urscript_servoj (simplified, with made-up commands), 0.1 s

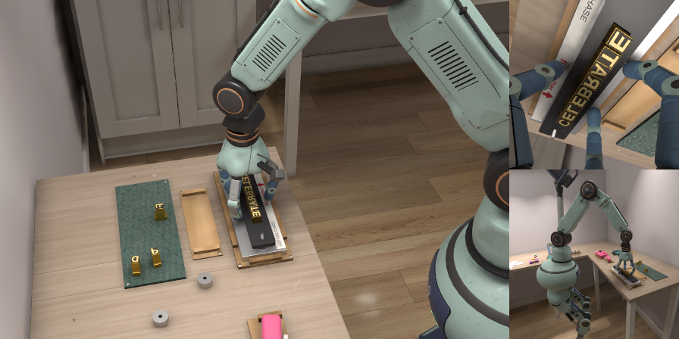R joints 19 28 112 4 33 -39, 409 -154 46, -2 -1 -100, 96 29 -2, 72, tips 0 -45 147, 37 22 147, -37 22 147. Torso joints 264. Base. Camera 320 775 922, 6 -76 -65, -100 -7 0
servoj([0.3360, 0.4854, 1.9507, 0.0650, 0.5804, -0.6819])
rq_move(126)
set_thumb([0.000, -0.045, 0.147])
set_index([0.037, 0.022, 0.147])
set_middle([-0.037, 0.022, 0.147])
set_torso([0.264])
set_base([0.000, 0.000, 0.0000])

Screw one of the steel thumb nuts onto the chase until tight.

servoj([0.3372, 0.4611, 1.9513, 0.0634, 0.6037, -0.6808])
rq_move(150)
set_thumb([0.000, -0.033, 0.147])
set_index([0.027, 0.016, 0.147])
set_middle([-0.027, 0.016, 0.147])
